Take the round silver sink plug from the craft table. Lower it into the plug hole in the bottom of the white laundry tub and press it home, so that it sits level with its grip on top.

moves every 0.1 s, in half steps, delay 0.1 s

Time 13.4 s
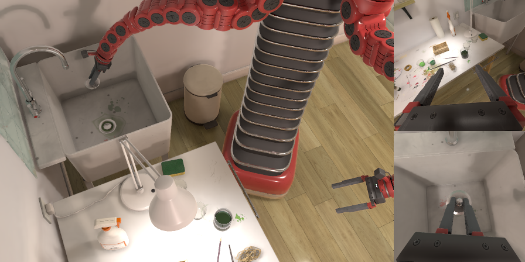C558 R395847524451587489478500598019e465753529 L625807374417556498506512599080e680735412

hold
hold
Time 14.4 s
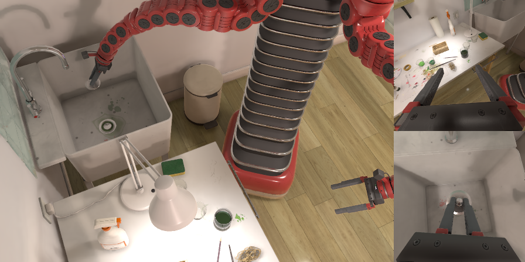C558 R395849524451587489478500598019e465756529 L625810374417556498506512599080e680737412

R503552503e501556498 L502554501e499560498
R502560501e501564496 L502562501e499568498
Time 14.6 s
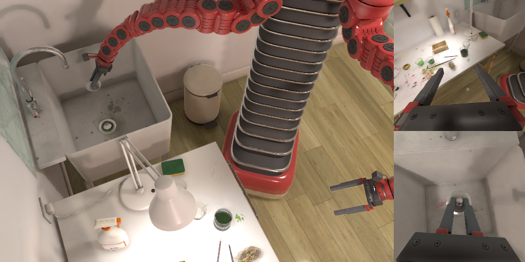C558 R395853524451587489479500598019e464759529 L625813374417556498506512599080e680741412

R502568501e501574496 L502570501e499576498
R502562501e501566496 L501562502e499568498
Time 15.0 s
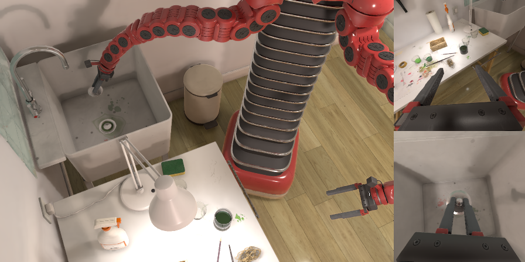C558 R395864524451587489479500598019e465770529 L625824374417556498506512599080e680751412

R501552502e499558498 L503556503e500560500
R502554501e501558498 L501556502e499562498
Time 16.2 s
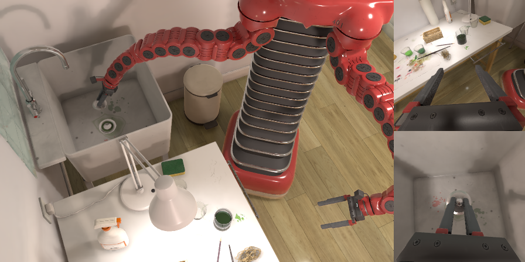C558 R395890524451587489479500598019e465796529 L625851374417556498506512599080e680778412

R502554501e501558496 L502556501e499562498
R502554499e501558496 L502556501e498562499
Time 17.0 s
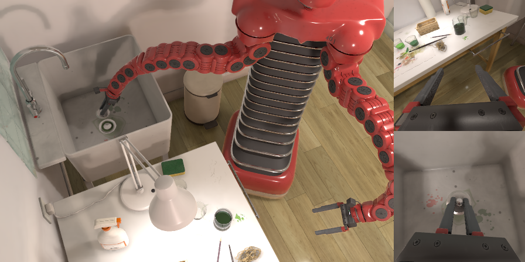C558 R395909524451587489478500598019e465815528 L625870374417556498506512599080e680797412

R501558502e499562498 L502560501e499566498
R501560502e499564498 L501560502e499568498
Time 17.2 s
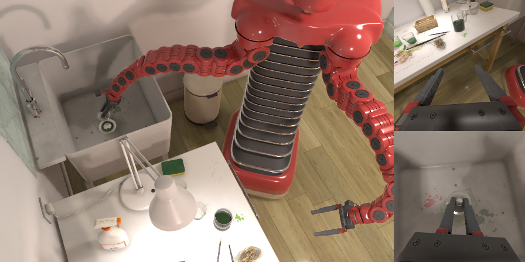C558 R395914524451587489479500598019e465821529 L625875374417556498506512599080e680802412

R502560501e499564498 L501560502e498566501
R502560501e499564498 L502562501e498566501
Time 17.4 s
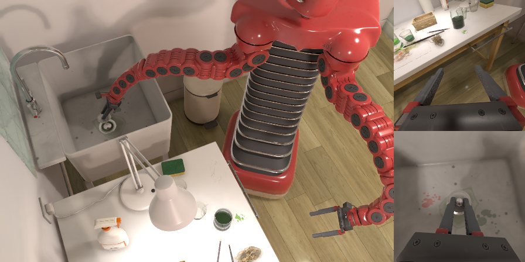C558 R395919524451587489479500598019e465825529 L625880374417556498506512599080e680807412

R502560501e501564498 L501562502e499568498
R502552501e499556498 L502554501e500562500
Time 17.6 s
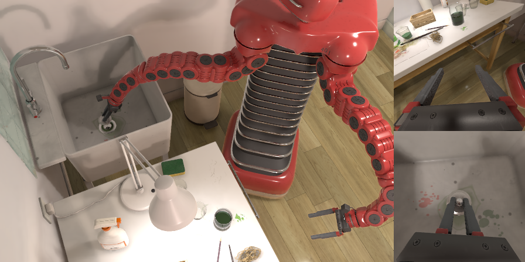C558 R395924524451587489479500598019e465831529 L625885374417556498506512599080e680812412

R502548501e499552498 L502550501e502554499
R501542502e499544498 L502542501e499550498
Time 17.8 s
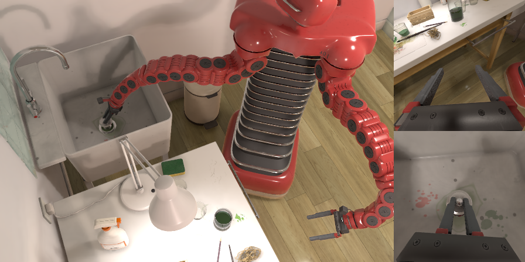C558 R395929524451587489478500598019e465835529 L625890374417556498506512599080e680817412

R500536500e498538499 L501538502e498546499
R501528502e498530499 L502528501e498536499
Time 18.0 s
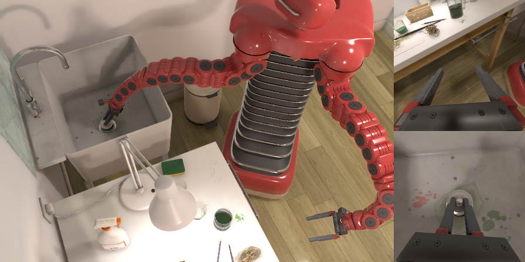C558 R395933524451587489479500598019e465839529 L625893374417556498506512599080e680820412

R502518501e499522498 L501520502e500524500
R502510501e499514498 L502510501
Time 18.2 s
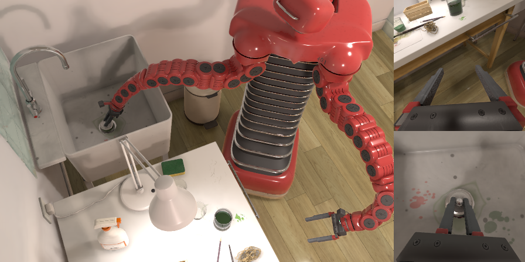C558 R395935524451587489479500598019e464841529 L625896374417556498506512599080e680823412

hold
R502500501
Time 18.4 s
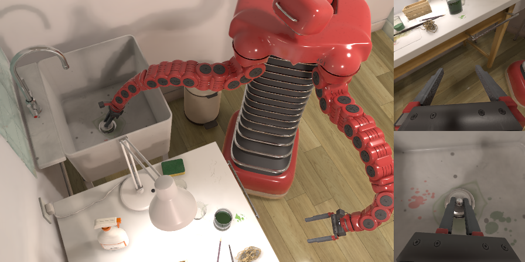C558 R395937524451587489478500598019e465843529 L625897374417556498506512599080e680824412

L502500501
hold
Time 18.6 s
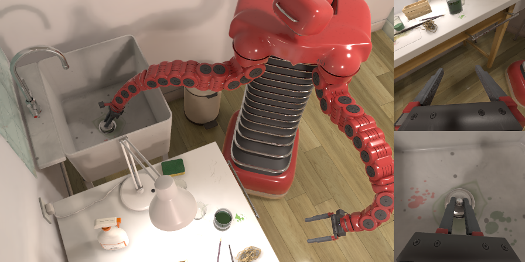C558 R395937524451587489478500598019e465843529 L625897374417556498506512599080e680825412

R502498501
hold
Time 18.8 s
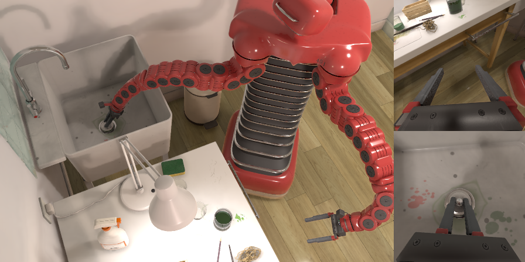C558 R395937524451587489479500598019e464843529 L625898374417556498506512599080e680825412

R501500502
R501506504
R500512506
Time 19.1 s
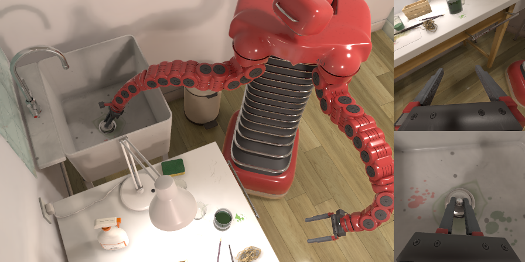C558 R395937524451587489479500598019e465843529 L625898374417556498506512599080e680825412

R500514506
R500512506
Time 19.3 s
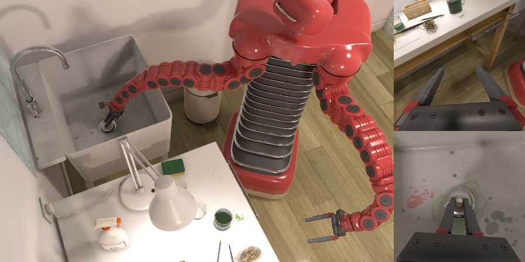C558 R395938525451587489479500598019e465844529 L625898374417556498506512599080e680825412

R501510504
R501508502
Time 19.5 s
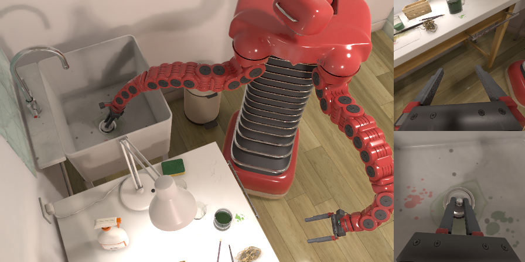C558 R395939525451587489479500598019e465846529 L625898374417556498506512599080e680825412

R501510502
R502510501
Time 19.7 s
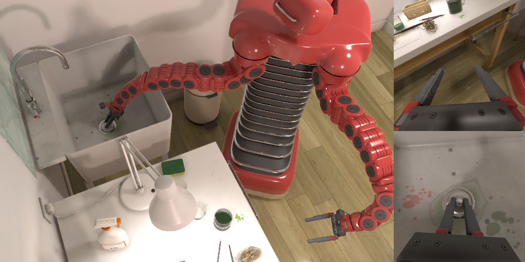C558 R395940525451587489479500598019e465847529 L625898374417556498506512599080e680825412

R502512501
R502514501
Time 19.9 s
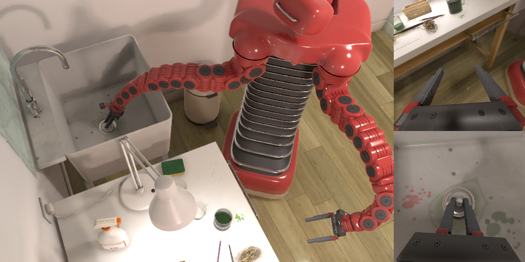C558 R395940525451586489479500598019e465848529 L625898374417556498506512599080e680825412

hold
hold
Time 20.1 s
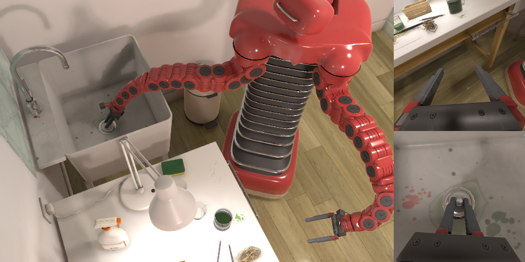C558 R395940525451586489479500598019e465848529 L625898374417556498506512599080e680825412

hold
R502508501
R502504501
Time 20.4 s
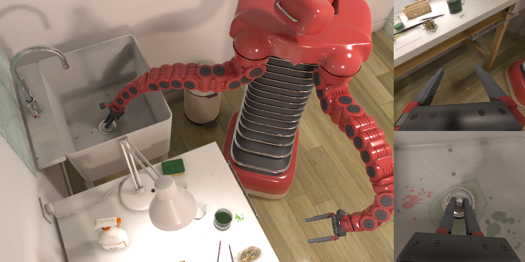C558 R395940525450586489479500598019e465848529 L625898374417555498506512599080e680825412

R502502501
R502500501501500498511
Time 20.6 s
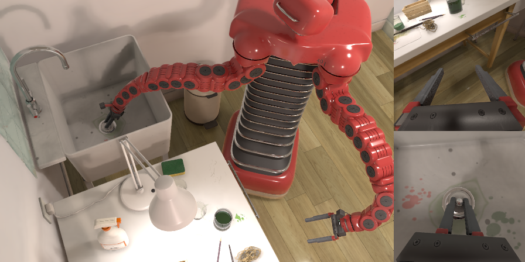C558 R395940525450586489479500598019e465848529 L625898374417556498506512599080e680825412

hold
hold
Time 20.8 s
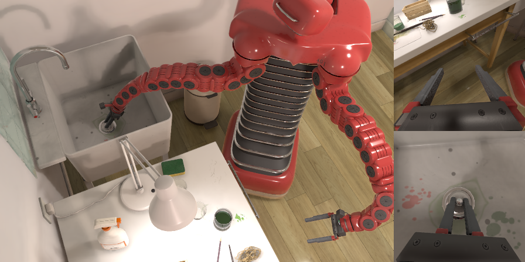C558 R395940525451586489479500598022e465848529 L625898374417556498506512599080e680825412

R502500501500500500500
R502496501
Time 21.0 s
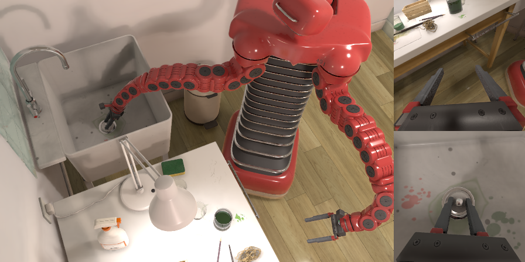C558 R394941525451587490479500598030e465848529 L625898374417556498506512599080e680825412

R502480501
R500458500
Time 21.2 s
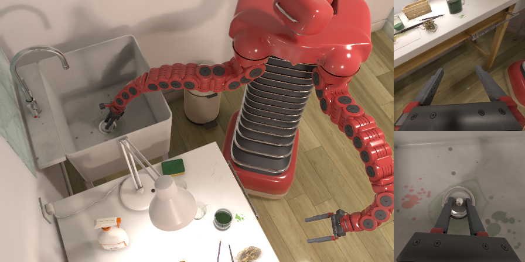C558 R395941525451587490479500598030e465848529 L625898374417556498506512599080e680825412

R496432499
R489410497500500500528e505440488
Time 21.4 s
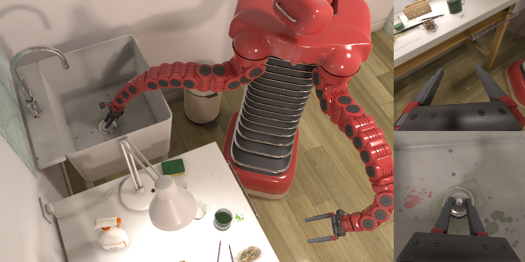C558 R395938525451587490479500598030e465846529 L625898374417556498506512599080e680825412

R484398496e512448478
R481396493500500500540e519462467
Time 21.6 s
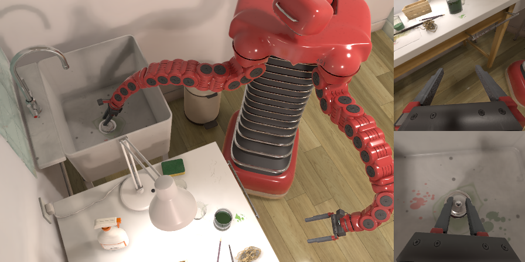C558 R393930525451586489479500598031e465840529 L625897375417556498506512599080e680825412

R479400498500500500540e521476466
R483414499500500500527e521492466
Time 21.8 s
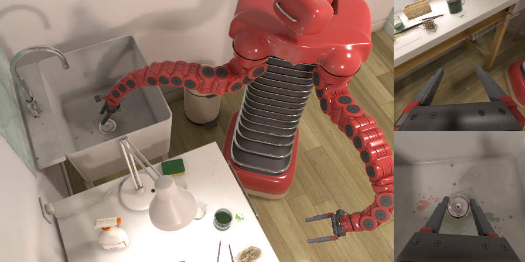C558 R392922524451586489479500598060e466836527 L625898374417556498506512599080e680825412

R490440501e514500477
Re508504485
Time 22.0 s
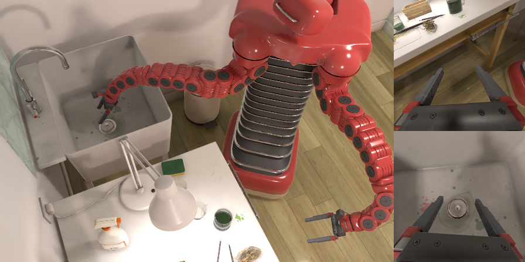C558 R390916524451586489479501598080e468835525 L625898374417556498506512599080e680825412

hold
hold
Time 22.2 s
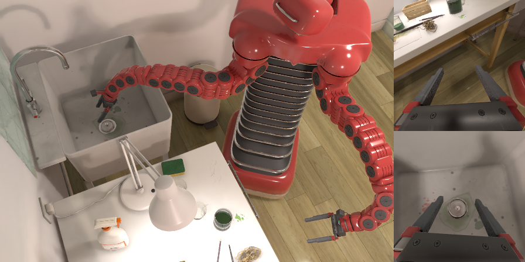C558 R390913524451586489478500598080e469835523 L625898374417556498506512599080e680825412

hold
hold
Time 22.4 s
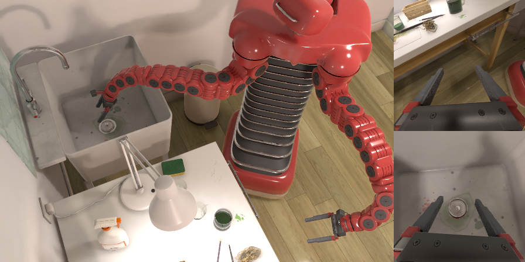C558 R390913524451587489478500598080e469835523 L625898374417556498506512599080e680825412

hold
R501496502
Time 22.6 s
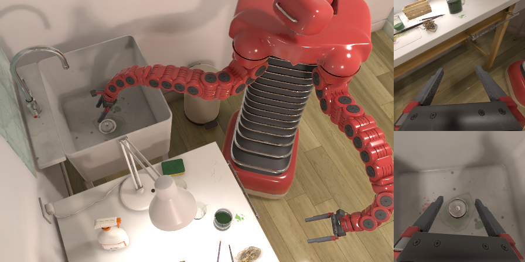C558 R390913524451587489478500598080e469835523 L625898374417556498506512599080e680825412

hold
hold
